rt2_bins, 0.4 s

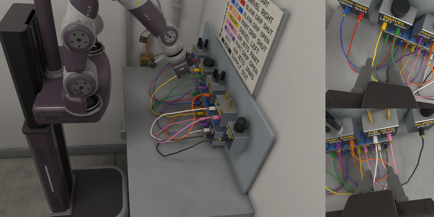R 435 -157 303, 47 1 -88, 2 -100 0, 30. L 417 106 290, 49 10 -86, 20 -98 0, 30. Base. Camera 175 -955 888, 16 74 -65, 99 -13 9

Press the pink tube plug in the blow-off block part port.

1 128 128 128 128 128 128 173 128 128 128 128 128 128 173 128 128 128
